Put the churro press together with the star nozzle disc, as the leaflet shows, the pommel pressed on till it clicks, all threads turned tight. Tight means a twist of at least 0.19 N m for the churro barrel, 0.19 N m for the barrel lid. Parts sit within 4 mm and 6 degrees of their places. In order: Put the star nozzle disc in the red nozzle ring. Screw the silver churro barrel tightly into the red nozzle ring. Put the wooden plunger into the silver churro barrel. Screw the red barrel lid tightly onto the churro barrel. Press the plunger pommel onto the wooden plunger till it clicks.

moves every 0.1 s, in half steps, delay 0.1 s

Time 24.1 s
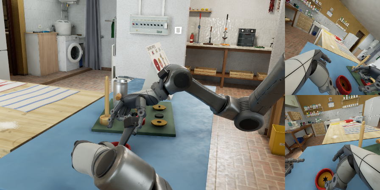C516 R486574427466575443416504555046t512508634i516594636m507547580r489544571e599575468 L477575390520539590598496480074t509510633i516388634m507453580r489456572e528559260

R510448594520522486500e474454552
R510448594520522486500e472450551
R510450594518522485500e473446549
R512450595519522483500e473444547
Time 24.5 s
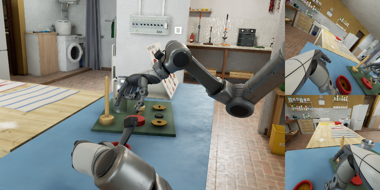C516 R488562451466586461428503570046t512508634i516594636m507547580r489544571e594563481 L477575390520539590598496480074t509510633i516388634m507453580r489456572e528559260

R511448597517522482500e471440546
R509448596517522482500e476420558
R507450595517522482500e484390574
R508452597516522481500e493374575
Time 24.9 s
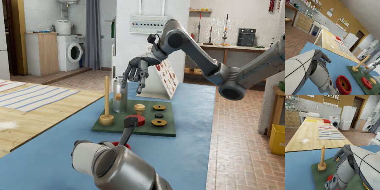C516 R490552473472593478441502581046t512508634i516594636m507547580r489544571e591546494 L477575391520539590598496480074t509510633i516388634m507453580r489456572e528560260

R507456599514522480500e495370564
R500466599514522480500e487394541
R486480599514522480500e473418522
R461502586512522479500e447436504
